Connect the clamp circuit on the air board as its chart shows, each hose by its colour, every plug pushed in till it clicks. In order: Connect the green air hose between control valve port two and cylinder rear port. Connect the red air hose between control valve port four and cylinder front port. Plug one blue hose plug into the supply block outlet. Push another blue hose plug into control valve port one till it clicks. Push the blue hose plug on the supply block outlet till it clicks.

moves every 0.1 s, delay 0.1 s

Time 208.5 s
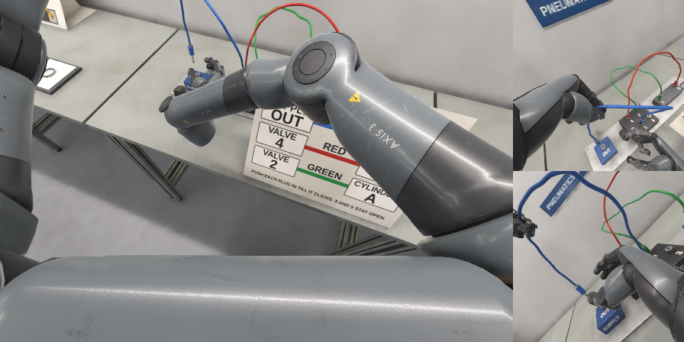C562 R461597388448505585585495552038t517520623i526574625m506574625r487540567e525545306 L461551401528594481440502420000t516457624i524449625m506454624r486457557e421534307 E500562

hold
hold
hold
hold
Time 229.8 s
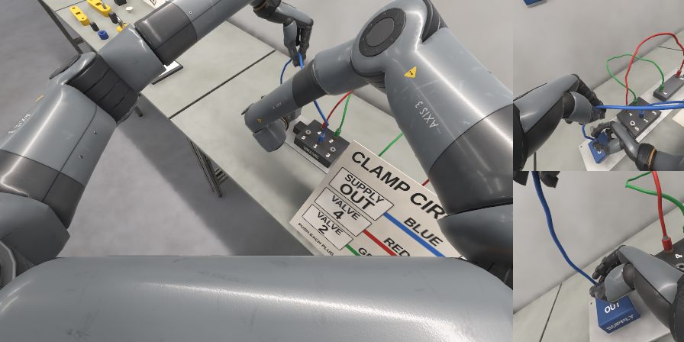C562 R524624389476533591597500526012t517533624i525561625m506560625r487540566e548538313 L529583374519594472413502450000t516457624i524449625m506454624r486457557e440554311 E500562

Rt500504500i499494500m500501499
Rt500499500i499494500
Ri499494500
Rt501510497i500495498m500495499r500500499
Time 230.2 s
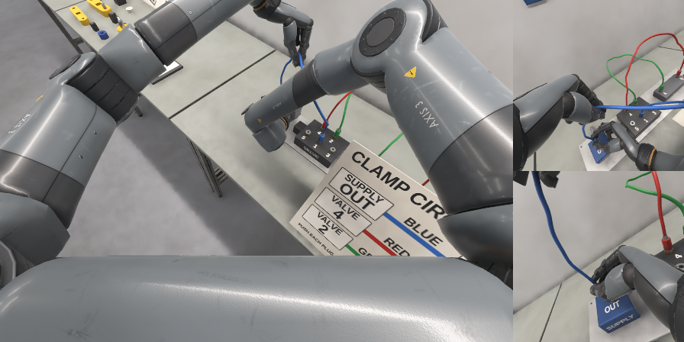C562 R524624389476533591597500525008t517533624i524555626m506561624r487540566e548538313 L529583374519594472413502450000t516457624i524449625m506454624r486457557e440554311 E500562

Rt501518494i499493496m500492497r500500497
Rt501518494i499493496
Rt502519494i499491496m500492497r500500497
Rt502520492i499489495m500491496r500500497
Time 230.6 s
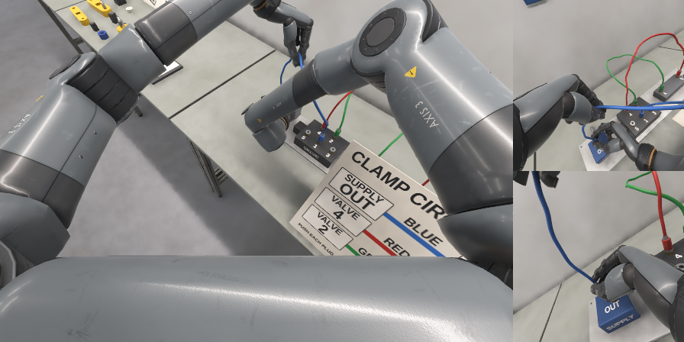C562 R524624389476533591597500526004t517537623i524556625m506560624r487540563e548538313 L529583374519594472413502450000t516457624i524449625m506454624r486457557e440554311 E500562

R500501500t502523491i499487495m500489495r500500497
R500503500t503525489i499486494m500488494r500500497 L500502500
R500506500t503528487i499484493m500486493r500500497 L500504500
R500512501m500486494r500501498 L500505500
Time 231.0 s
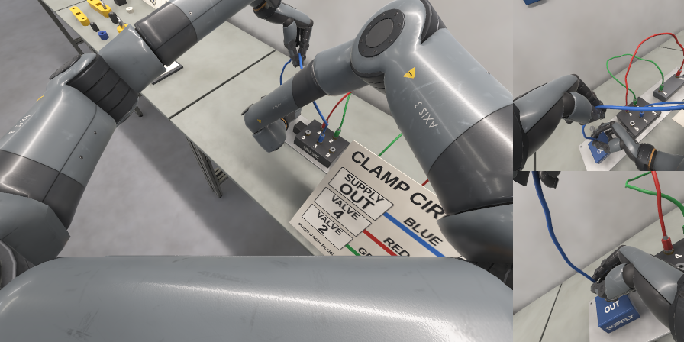C562 R524624389476532592597499526003t517538623i524556625m506560624r487540559e547539313 L529583374519594472413502450000t516457624i524449625m506454624r486457557e440554311 E500562

R500517501r500501498 L500506501
R500520501r500501499 L500506502
R499521502 L501506504
R499519502r500501499 L501504504
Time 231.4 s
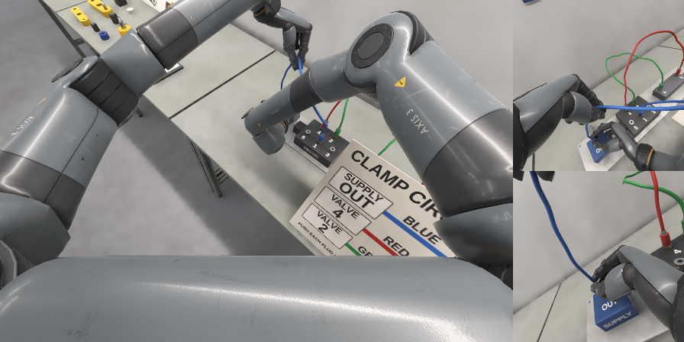C562 R524627390476531592597499525003t518538623i524556625m506559624r487541557e547543314 L529585374519594472413502450000t516457624i524449625m506454624r486457557e440556312 E500562

R500521501 L500503503
hold
R500521502
hold
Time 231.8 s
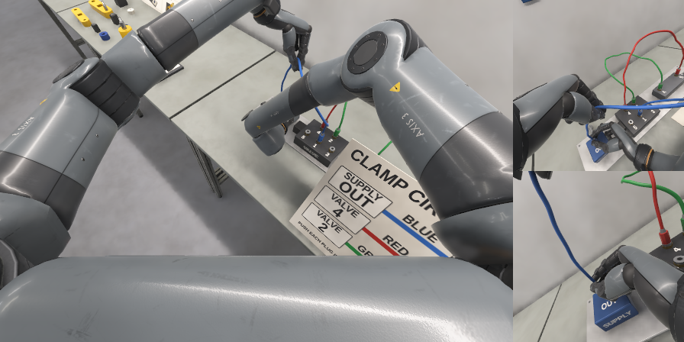C562 R524628391476530593597499525003t519538623i524557625m506559624r487542557e547544315 L529585374519594472413502450000t516457624i524449625m506454624r486457557e440556313 E500562

hold
L501503506
hold
L501504507
L501505509
L501505510
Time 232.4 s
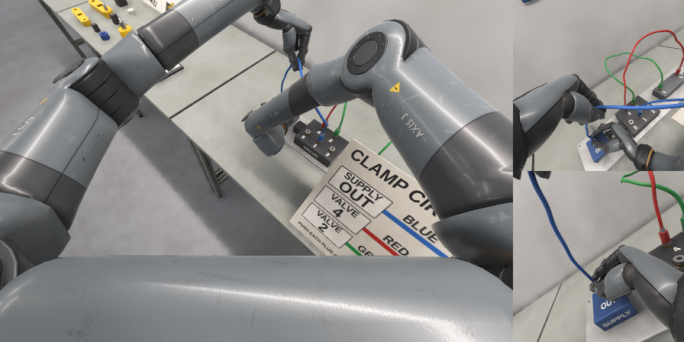C562 R524628390476530593597499525003t520538623i524557625m506559624r487542557e546545315 L529585374519594472413502450000t516457624i524449625m506454624r486457557e440556313 E500562

L501505510
hold
hold
hold
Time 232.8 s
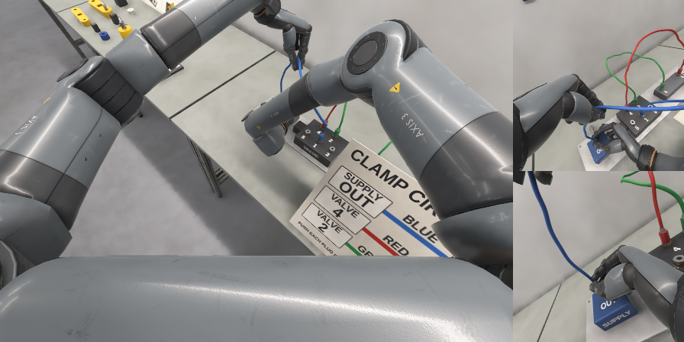C562 R524628390476530593597499525003t520538623i524557625m506559624r487542557e546545315 L530586376519594472413502450000t516457624i524449625m506454624r486457557e441556313 E500562

R500510501t500524489i499485494m500488495r500501501
R500502501t498513495i499492497m500493498r500499504
R500500501t497495500i500505499m500503500r500497507
R500499500i500503499m500501500r500498507
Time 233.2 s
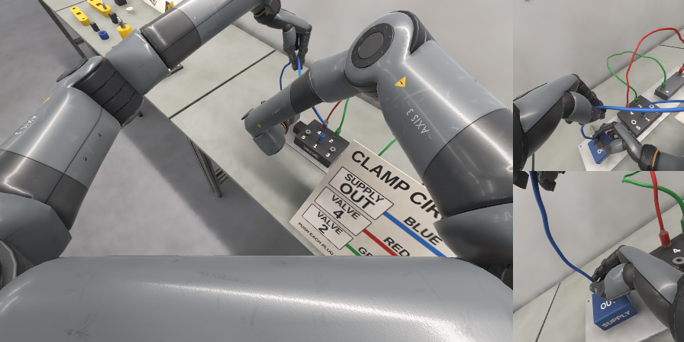C562 R524627388476532591597500526005t520537623i524558625m506560624r487541561e547541313 L530586375519594472413502450000t516457624i524449625m506454624r486457557e441555311 E500562

R502496494t497489501i501509500m500506501r500500506 L501500500
R504492486t497492501i500504501m500503501 L502500501500499500500
R505486475t499491500i501507500m500507500r500500502 L503501502500497500500
R505482466499500500500t500499500i500501500m500502500 L504501503500496500500
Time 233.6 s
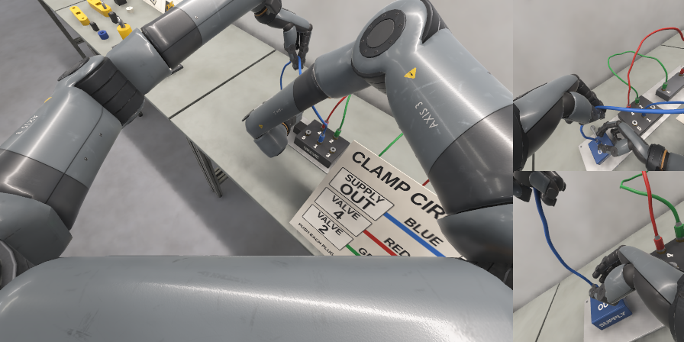C562 R525624382476533591597500526022t516527624i525565625m506565625r487540567e549536313 L530586376519594472415502448000t516457624i524449625m506454624r486457557e442555311 E500562

R499481462498500499500t500495500i501506500m500506500 L505502504500495500500
R491482461497501499500t500499500i500502500m500502500 L506502505500494500500
R485483462496501499500t500493500i501507500m500507500 L506502505500493500500
R482484464495500499500t500499500i500501500m500501500 L507501506501493500500
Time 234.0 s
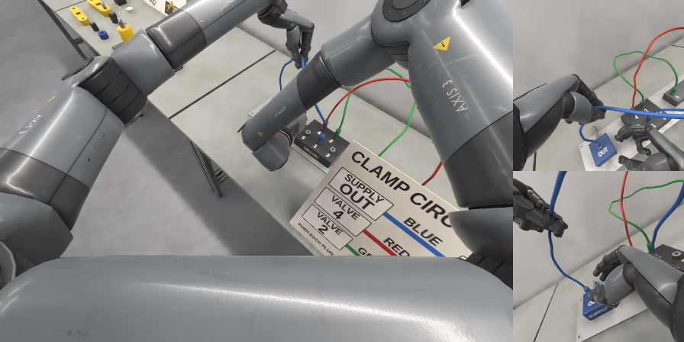C562 R522616365476538590597500525030t516523624i526570625m506571625r487540567e549526312 L533587378522594473420502441000t516457624i524449625m506454624r486457557e443555311 E500562

R480484465495500498500t500495500i500505500m500505500 L507501506501493500500
R479483466495500498500t500498500i500502500m500501500 L506501505500494500500
R479484469495500499500t500496500i500504500m500504500 L505501504500495500500
R481485473496500499500t500498500i500501500m500501500 L504501504501495500500
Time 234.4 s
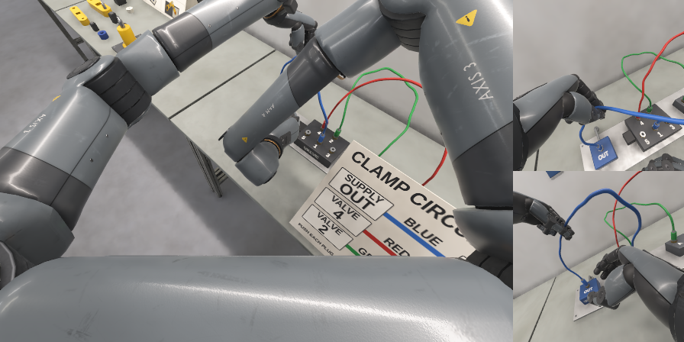C562 R514609350477545586597500526038t516519624i526574625m506574625r487540567e546519310 L536587380524594476425502433000t516457624i524449625m506454624r486457557e445555311 E500562

R485488480497500499500t500498500i500502500m500502500 L503502503500496500500
R489492486498500499500 L502501502
R494496493
hold
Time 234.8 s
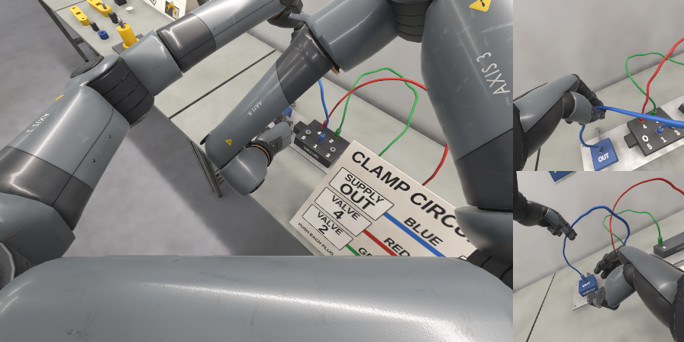C562 R509605343478549585597499526042t516518624i526576625m506576625r487540567e543517309 L537588381524594476428501431000t516457624i524449625m506454624r486457557e446555311 E500562

hold
hold
hold
L500500499e497497500
L500500497
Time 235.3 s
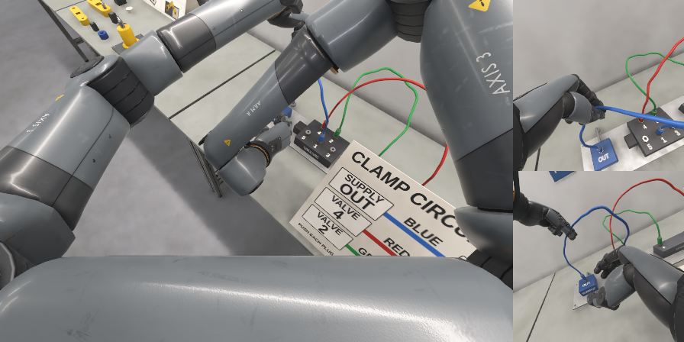C562 R509605343478548585597500526042t516518624i526576625m506576625r487540567e543517309 L537588381524594476428501431000t516457624i524449625m506454624r486457557e445554311 E500562

L499499496
L499498496
hold
L500500499
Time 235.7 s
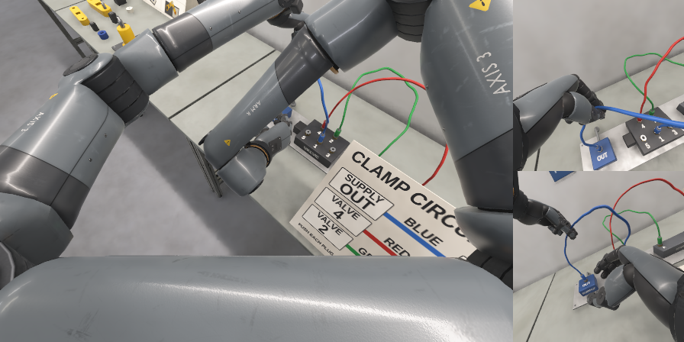C562 R509605343478548585597500526042t516518624i526576625m506576625r487540567e543517309 L537587380524594477428501431000t516457624i524449625m506454624r486457557e444554311 E500562

hold
hold
L503500502500495499500
L506500505500490499500
L509500507500487500500
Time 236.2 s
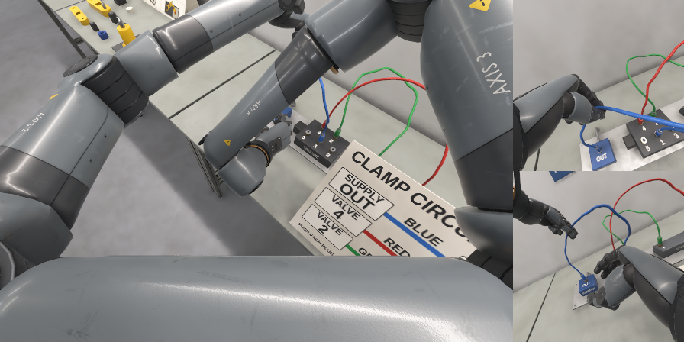C562 R509605343478548585597500526042t516518624i526576625m506576625r487540567e543517309 L537587381526594478432502427000t516457624i524449625m506454624r486457557e444554311 E500562

L512500508501484500500
L511500507501485500500
L509500506500487500500t505471485i499517492m500512492
L505500503500493500500t503481491i499508497m500505496r500501502
